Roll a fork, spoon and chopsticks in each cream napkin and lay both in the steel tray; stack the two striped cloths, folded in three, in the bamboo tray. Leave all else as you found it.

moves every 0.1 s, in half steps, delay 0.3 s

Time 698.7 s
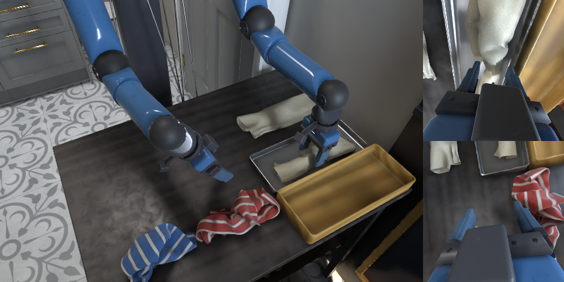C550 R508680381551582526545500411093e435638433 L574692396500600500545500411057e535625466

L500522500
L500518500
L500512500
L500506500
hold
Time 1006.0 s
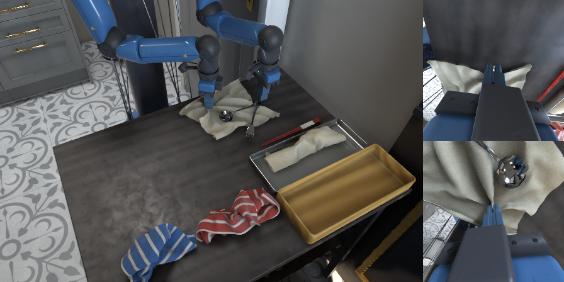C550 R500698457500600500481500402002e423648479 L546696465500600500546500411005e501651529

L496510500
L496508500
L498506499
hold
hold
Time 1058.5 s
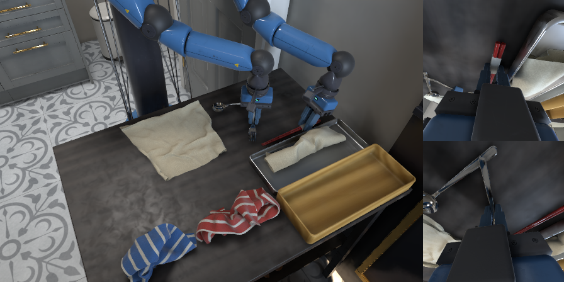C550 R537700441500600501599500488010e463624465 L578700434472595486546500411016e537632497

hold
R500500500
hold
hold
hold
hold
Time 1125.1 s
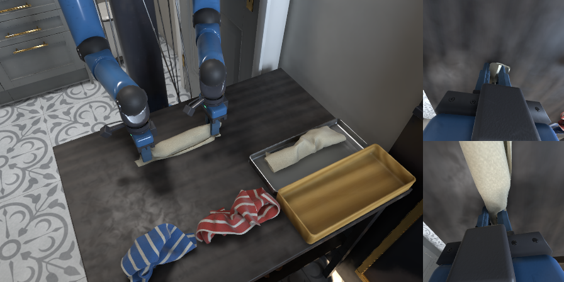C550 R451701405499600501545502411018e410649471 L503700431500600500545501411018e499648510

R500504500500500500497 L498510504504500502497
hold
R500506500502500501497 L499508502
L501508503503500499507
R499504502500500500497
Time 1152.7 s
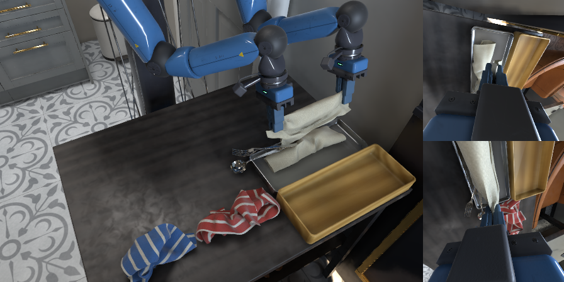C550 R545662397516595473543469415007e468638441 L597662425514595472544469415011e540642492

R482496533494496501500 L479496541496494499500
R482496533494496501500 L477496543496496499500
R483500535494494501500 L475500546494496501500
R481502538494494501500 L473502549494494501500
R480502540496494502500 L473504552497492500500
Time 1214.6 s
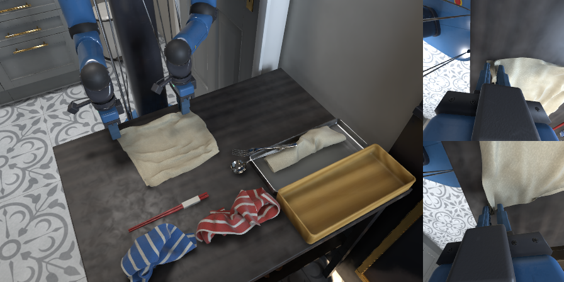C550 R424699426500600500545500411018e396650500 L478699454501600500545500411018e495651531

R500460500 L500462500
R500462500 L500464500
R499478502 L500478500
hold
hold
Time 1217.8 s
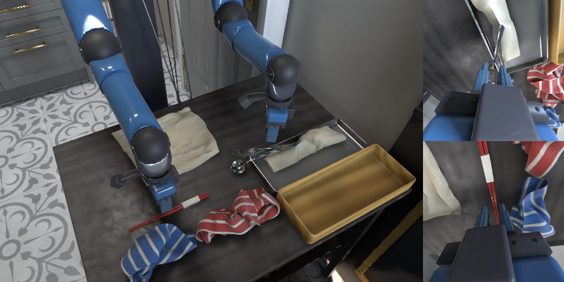C550 R471688356500600500545500411024e434620426 L545680406500600500489500401024e517629481

R500510500 L511514497498498486500
R500520500 L522528496497494471500
R498522499 L524532497496492469500
R498522499 L522528496497494471500
R500522500 L517524498499496479500
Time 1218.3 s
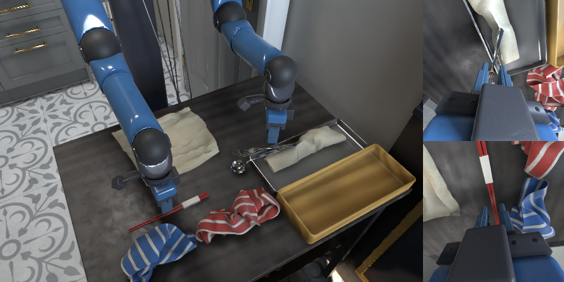C550 R471690356500600500545500411024e434619425 L546682406507600500491500400024e516630481

R500520500 L512520499499498488500
R499518502 L507516499
R500514500 L504516500
R500512500 L504514500
R500512500 L503512499
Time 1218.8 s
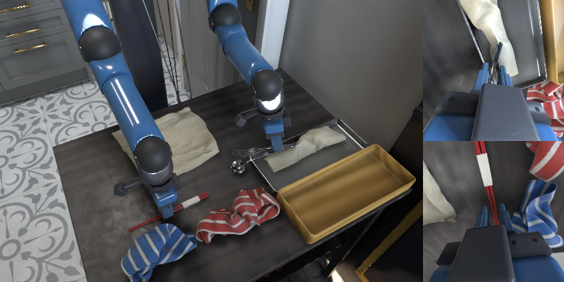C550 R471696355500600500545500411024e435617424 L551689405526597499495500400024e513632482

R500512500 L502508501
R500510500 L500504500
R500506500
R500502500
hold
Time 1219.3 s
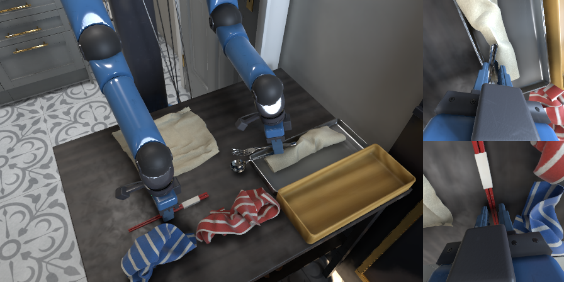C550 R471700355500600500545500411024e436614422 L552693405526597499495500400024e513632482

hold
R500500500500500500493 L500498500500500500493
hold
hold
hold
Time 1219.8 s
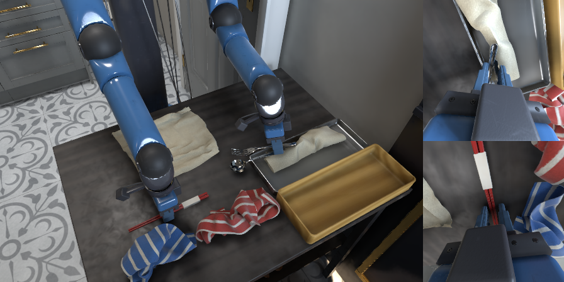C550 R471700355500600500545500411024e436613421 L552693405526597499495500400024e513632482

R499500502500500500493 L500500500500500500493
L500500500500500500493
R500500500500500500496 L499500502500500500495
hold
R500500500500500500496 L500500500500500500497
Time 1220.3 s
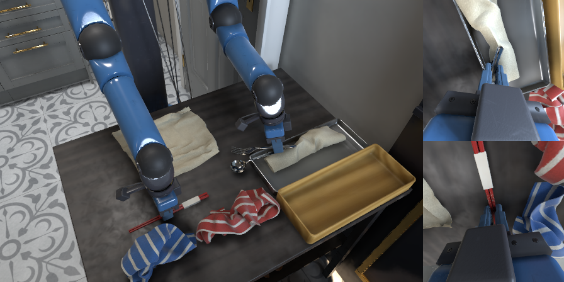C550 R471700355500600500545500411012e436613421 L552693405526597499495500400010e513631482

L500498500500500500497
L500498500500500500497
L500500500500500500497
L500500500500500500497
L500498500500500500497
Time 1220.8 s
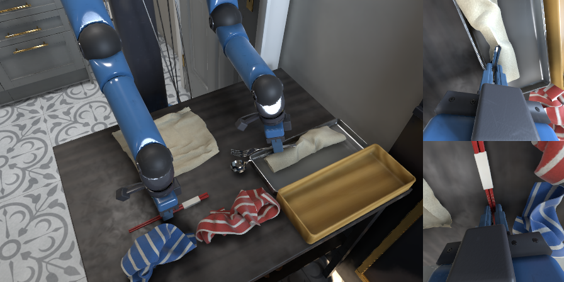C550 R471700355500600500545500411011e436613421 L552693405526597499495500400009e513632482

L500500500500500500497
hold
hold
R498482504 L500480500
R499464506 L499460502
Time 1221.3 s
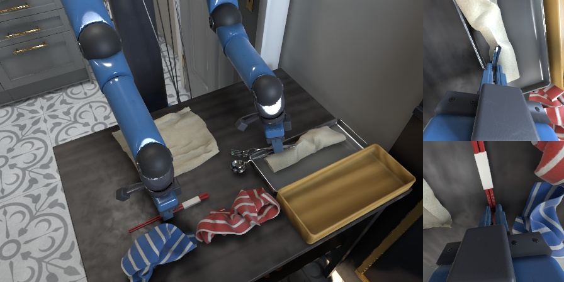C550 R471700355500600500545500411011e436613421 L552693405526597499495500400009e513631482

R498458512 L497456505499498502500
R496462521 L493462510498494504500
R495472540 L484470519499488506500
R496482556 L475480527501484512500
R494492569501498498500 L466488534500482513500
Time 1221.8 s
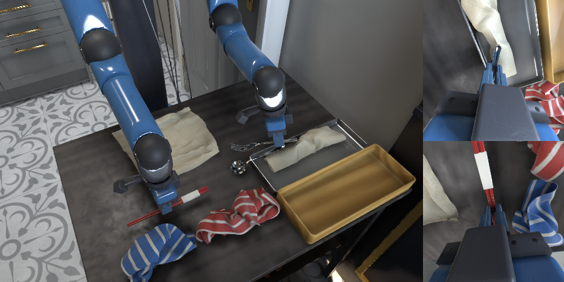C550 R471695356500600500545500411011e434619426 L552686405525597499495500400009e513632483

R494494573 L463492537500478513500
R494496576 L462494539499478515500
R494496576 L463494537499480515500
R494496578 L466498536498482512500
R494496576 L465502534496484512500
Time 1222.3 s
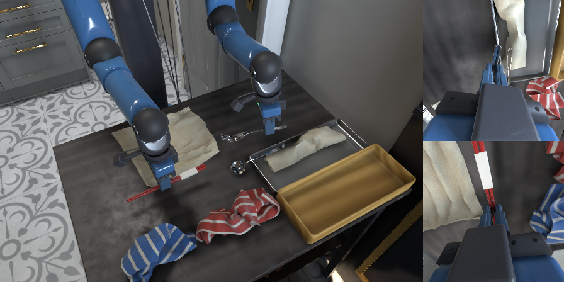C550 R469690374501600500546499411011e428634441 L543681414514599501513499401009e512636488

R493498575 L465504534496484512500
R493500575 L466504532497486510500
R492506572 L466504532497488510500
R491512570 L466506532497486510500
R489516569 L467506530497486510500
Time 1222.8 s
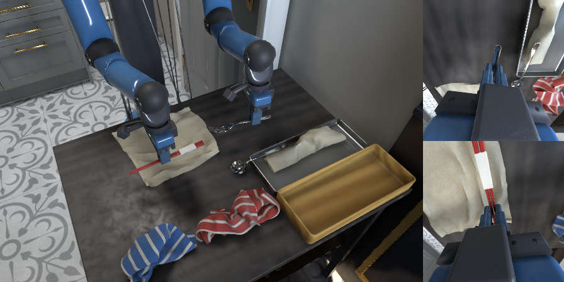C550 R468689395501600500546499411011e422644457 L534681423503600499530499404009e509641497

R490518567 L467504530497488510500
R492518563 L469504529497488510500
R492518554 L474504525498488508500
R494518537 L482502518499492506500
R496516521 L489502508
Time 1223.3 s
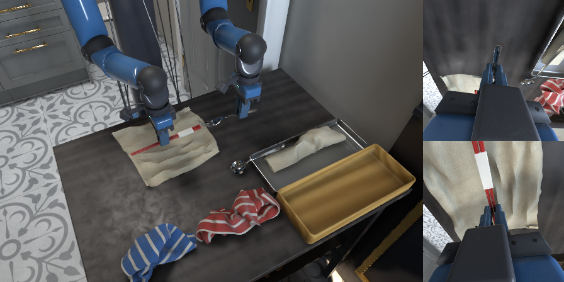C550 R465693414501600500546500411011e414649472 L524683432494600496541499409009e506646507

R498516508 L496502503
R498516504
R499514502
R499512502
R500508500
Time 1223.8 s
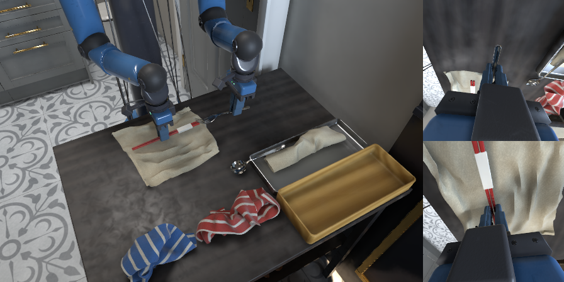C550 R464697421501600500546500411011e409650478 L521683435491599495545500411009e504647511

R500504500
hold
hold
hold
R500500500499502502510
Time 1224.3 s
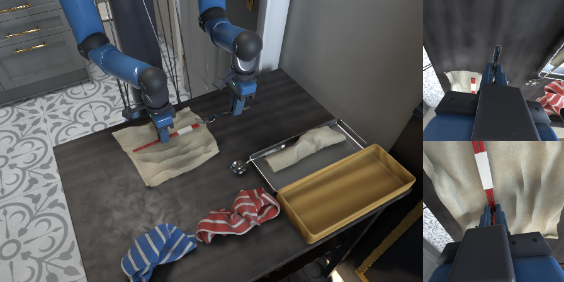C550 R464700421501600500546500411011e408650478 L521683435491599495545500411009e504647511

hold
hold
hold
hold
hold
hold
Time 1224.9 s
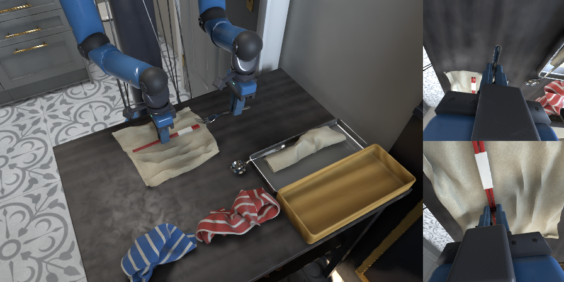C550 R464700421500600500545500411020e409650478 L521683435491599495545500411009e504647511

R500484500
R497472501 L497500501
R493470501 L492500498
R481474502 L485502494
R459480501 L467506490
R437486504 L449510485501500498500
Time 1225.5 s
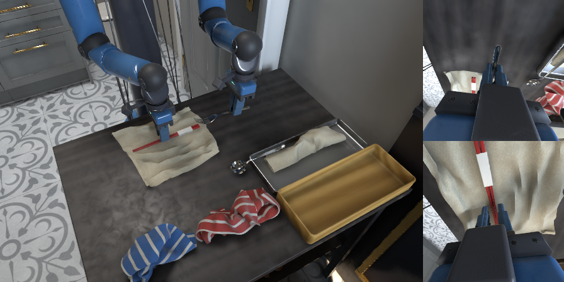C550 R463696421500600500545500411021e409650478 L520684435491599495545500411009e504647511

R421490504 L436512480502500496500
R413494502 L430512475
R411496503 L427514476501500498500
R413494502 L427514476502500496500
R419494503 L428514474
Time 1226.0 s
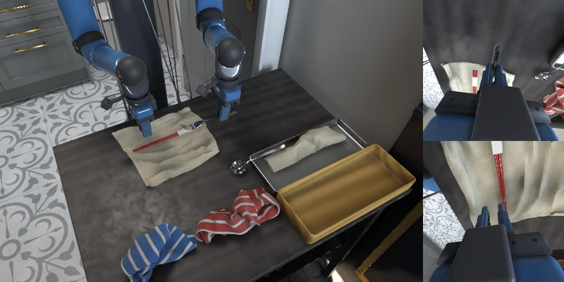C550 R448692422500600500545500411021e403651484 L508686431493600496545500411009e501647510

R429496502 L429516477501500498500
R450498501 L434516479501500498500
R473498500 L440514480501500498500
R489498499 L456516484
L472516490500500500500
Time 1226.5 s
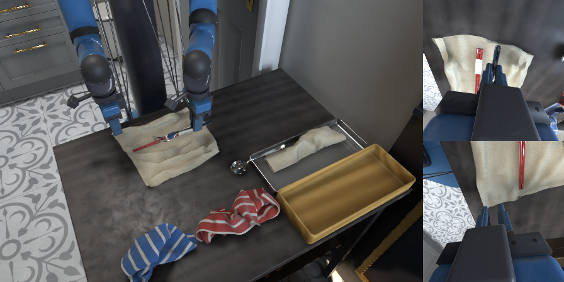C550 R427690423500600500545500411021e398651494 L488691424496600498545500411009e496646505

L483518494
L490516497
L494516499
L496516498
L498514499
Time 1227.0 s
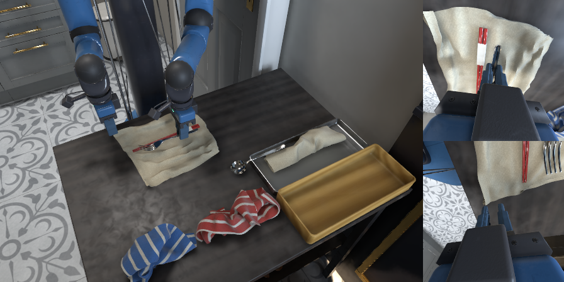C550 R424690422500600500545500411021e398651495 L479695421497600499546500411009e492644501

L500510500
L502506501
L500504500
hold
hold
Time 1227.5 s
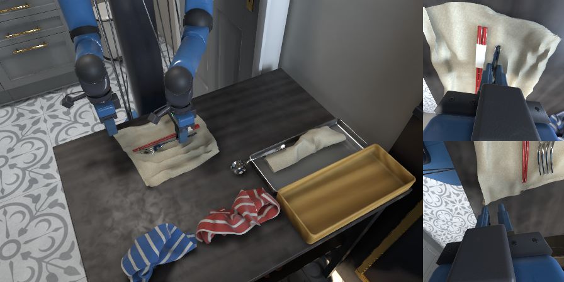C550 R424690422500600500545500411021e398651495 L478699420497600498546500411009e492644501

L500498500
hold
L500498500500500500506
hold
L500500500
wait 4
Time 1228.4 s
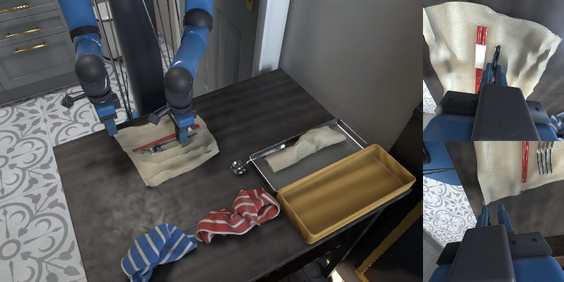C550 R424690422500600500545500411021e398651495 L478700420497600498546500411015e492644501

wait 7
L500486500
L502472501
L507468499
L516468495
L538470488501500498500
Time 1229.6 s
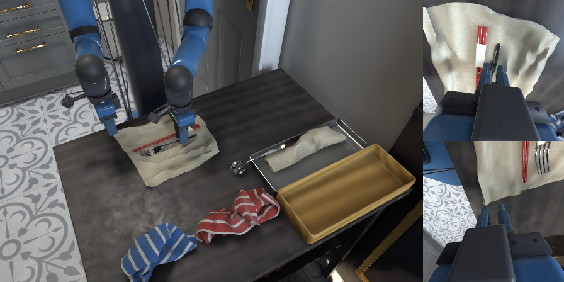C550 R424690422500600500545500411021e398651495 L478698420496600498546500411015e492644501

L560470484502500496503
L575472480502500496500
L584472476502500496504
L585474474
L584478476501502498500
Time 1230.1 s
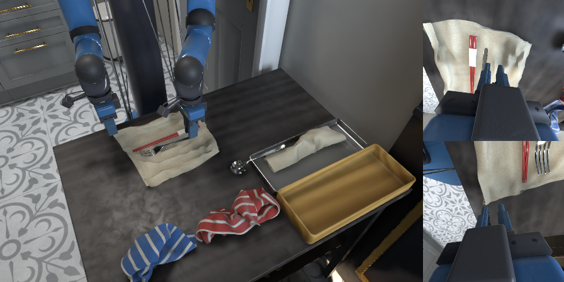C550 R424690422500600500545500411021e398651495 L489689418498600499546500411015e494643498

L583484478501504498500
L583490475501504498500
L583494475501506498500
L583496475499508497500
L583498475498506499500
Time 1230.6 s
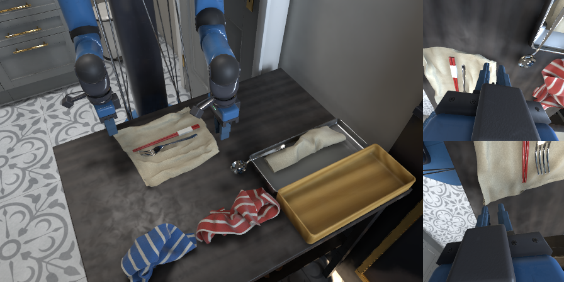C550 R424690422500600500545500411021e398651495 L512684411499600500544500410019e502639490

L580498476500506500500
L575500478500506500500
L566502480498506499500
L550506485
L534510491
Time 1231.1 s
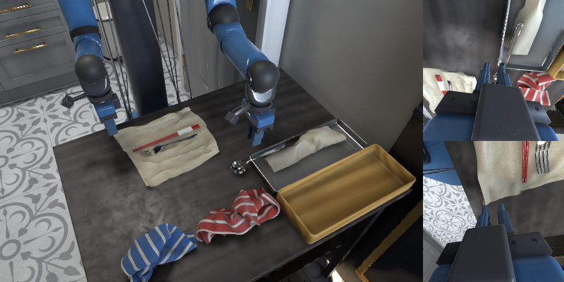C550 R424690422500600500545500411021e398651495 L535683404500600500538500408019e512631481

L520514497
L513514497
L507510499
L504504500
L502502501
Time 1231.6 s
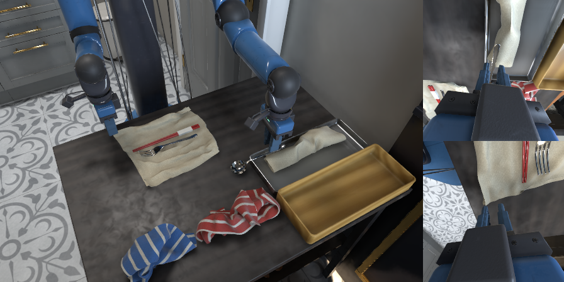C550 R424690422500600500545500411021e398651495 L545686401500600500536500407019e518626477

hold
hold
hold
L496506500504500493500
L494512499506498488500
L494514499505498487500
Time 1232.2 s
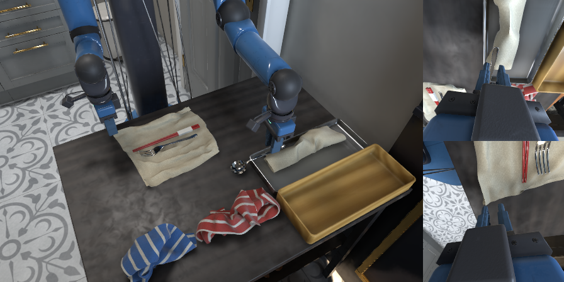C550 R424690422500600500545500411021e398651495 L546687401500600500536500407019e518625476

L494514499505498487500
L496514500505498491500
L498510499502498496500
L500510500
L502510501
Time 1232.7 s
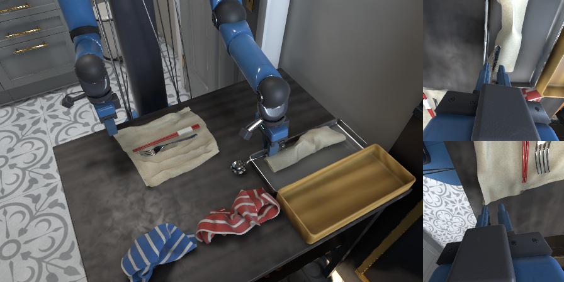C550 R424690422500600500545500411021e398651495 L545691401510599504538500407019e516625475

L502508501
L500506500
L500506500
hold
hold
